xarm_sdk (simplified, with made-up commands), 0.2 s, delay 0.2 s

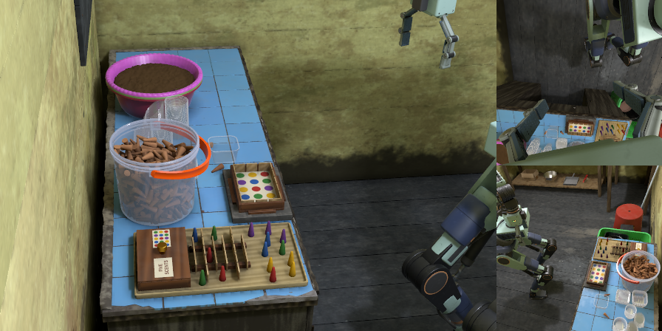R 161 -295 359, 0 0 -100, 0 100 0, 138. Base. Camera 1378 940 1109, -43 -72 -54, -87 49 3
arm.set_servo_cartesian([161.1, -295.4, 358.6, -179.9, 0.2, 180.0])
arm.set_gripper_position(850)
base.move(0.0, 0.0, 0.0)

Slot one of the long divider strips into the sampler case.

arm.set_servo_cartesian([162.5, -296.1, 357.9, -180.0, 0.0, 180.0])
base.move(76.8, -28.7, 0.1)
